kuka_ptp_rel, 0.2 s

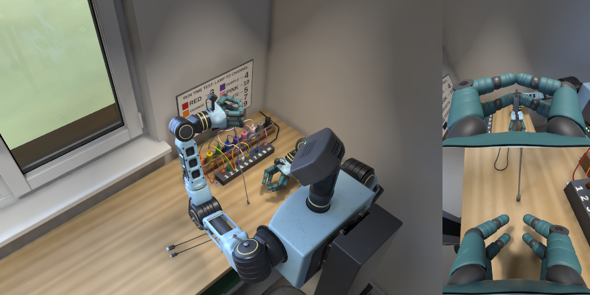R joints -7 37 4 123 79 -87 34, 383 -179 74, 12 70 -71, 98 -17 0, 21, tips 19 -19 131, 19 19 132, -19 19 131, -19 -18 131. L joints 65 -8 -4 94 92 -90 69, 419 -44 549, -19 -98 0, -98 19 0, 0, tips 19 6 108, 19 -7 108, -19 -10 110, -19 11 109. Torso joints 676. Base. Camera -267 610 1294, 55 -45 -70, -64 -77 -2

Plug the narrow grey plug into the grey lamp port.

R: PTP_REL {A1 2.41, A2 -1.00, A3 -3.36, A4 -0.26, A5 -2.04, A6 0.69, A7 1.87}
R: GRIP(20.6)
L: PTP_REL {A1 -1.36, A2 2.56, A3 2.60, A4 0.47, A5 2.69, A6 -2.60, A7 -0.70}
L: GRIP(0.2)
